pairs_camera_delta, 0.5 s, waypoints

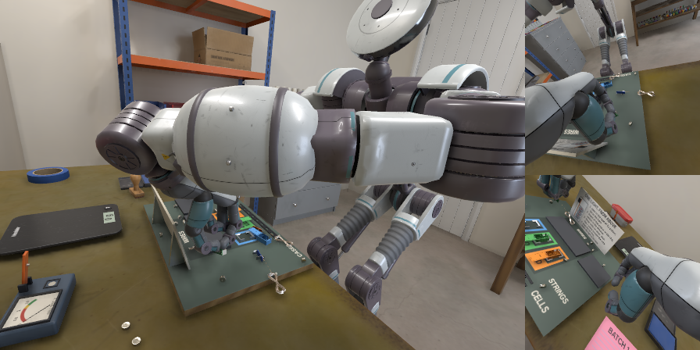R -228 14 815, -9 95 31, -54 21 -81, 3, tips 24 41 133, 27 75 136, 9 54 93. L -86 144 492, 6 98 18, -57 18 -80, 0, tips 23 -49 133, 29 -65 136, 9 -55 84. Base. Camera 357, 9 -95 -31

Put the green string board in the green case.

R: position x=+0 y=+0 z=+0 grip=-1 thumb thumb_x=+0 thumb_y=+0 thumb_z=+0 index index_x=+0 index_y=+0 index_z=+0 middle middle_x=-1 middle_y=+0 middle_z=+0 | L: position x=-17 y=-63 z=+36 rotation rx=+1.1 ry=-19.9 rz=-2.6 thumb thumb_x=+4 thumb_y=-17 thumb_z=-10 index index_x=+3 index_y=+18 index_z=-12 middle middle_x=+0 middle_y=-1 middle_z=-5 | base forward=+0 left=+0 turn_left=+0.0
